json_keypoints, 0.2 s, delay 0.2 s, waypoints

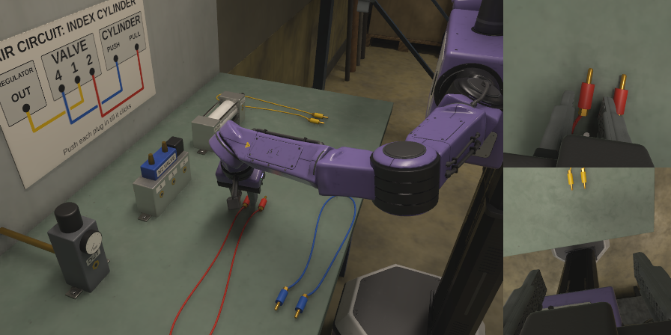R 336 -125 1230, 0 0 -100, 0 -100 0, 94. L 478 353 891, 4 -37 -93, -100 -10 0, 28. Base. Camera 173 1064 1529, 31 -75 -58, -92 -38 0
{"right": {"points": [335.6, -125.3, 1349.9, 335.7, -68.2, 1230.0, 336.0, -182.2, 1229.9]}, "left": {"points": [473.9, 397.5, 1001.9, 454.4, 350.6, 890.5, 502.2, 355.4, 890.5]}, "base": [0.0, 0.0, 0.000]}

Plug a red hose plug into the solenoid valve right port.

{"right": {"points": [335.7, -125.4, 1349.6, 335.8, -68.3, 1229.6, 336.1, -182.3, 1229.5]}, "left": {"points": [475.8, 397.9, 991.8, 455.3, 350.6, 880.9, 503.1, 354.8, 880.6]}}
